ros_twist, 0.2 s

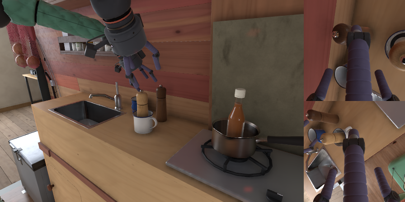R 506 -197 1268, 58 16 -80, -16 -94 -30, 78. L 731 -22 1176, 53 -25 -81, -73 -62 -29, 85. Camera 138 -531 1346, 74 60 -31, 63 -78 -2

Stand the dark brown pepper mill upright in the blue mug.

right_twist: {linear: {x: 0.000, y: 0.000, z: 0.000}, angular: {x: 0.00, y: 0.00, z: 0.00}}
right_gripper: {position: 0.078}
left_twist: {linear: {x: 0.010, y: -0.002, z: -0.006}, angular: {x: 0.00, y: 0.00, z: 0.00}}
left_gripper: {position: 0.085}
